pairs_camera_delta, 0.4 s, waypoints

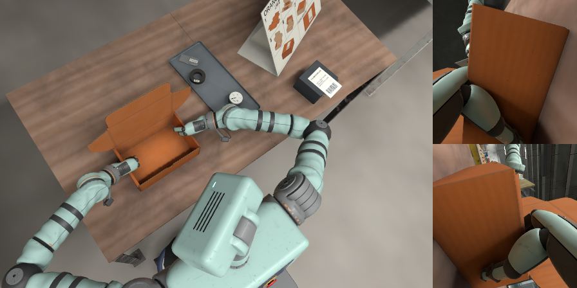R -136 -48 1206, -73 1 69, -65 29 -70, 20, tips 12 1 105, 16 29 97, 4 39 99. L -288 54 1178, -12 -26 96, -91 41 -1, 22, tips 1 7 102, 15 -28 95, 4 -26 99. Base. Camera 1179, 12 -34 -93

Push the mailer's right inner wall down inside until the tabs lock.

R: position x=-3 y=+5 z=+26 rotation rx=+1.6 ry=+2.2 rz=-0.6 grip=+4 thumb thumb_x=+1 thumb_y=+2 thumb_z=+0 index index_x=+0 index_y=+16 index_z=+3 middle middle_x=+0 middle_y=+0 middle_z=+0 | L: position x=-1 y=+3 z=+6 rotation rx=+1.6 ry=+0.1 rz=+0.4 grip=-1 thumb thumb_x=+0 thumb_y=-1 thumb_z=+1 index index_x=+0 index_y=-1 index_z=+1 middle middle_x=+0 middle_y=+0 middle_z=+0 | base forward=+0 left=+0 turn_left=+0.0
